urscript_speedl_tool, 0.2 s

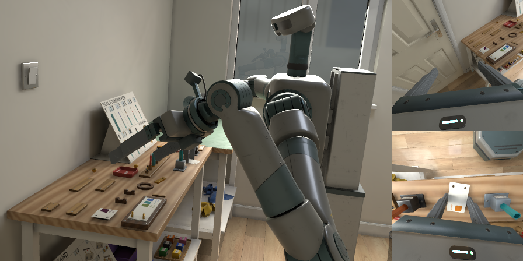R 4 553 1875, 0 100 0, -38 0 -93, 59. L -109 261 883, -69 60 40, 59 15 79, 128. Base. Camera 1349, 1 22 98, 100 -7 0

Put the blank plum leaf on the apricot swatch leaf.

speedl(in_tool([0.006, 0.022, -0.125, -0.02, 0.01, 0.18]), a=5) # right
rq_move(143) # right
speedl(in_tool([0.000, 0.000, 0.000, 0.00, 0.00, 0.00]), a=5) # left
rq_move(0) # left
set_base([0.000, 0.000, 0.00])
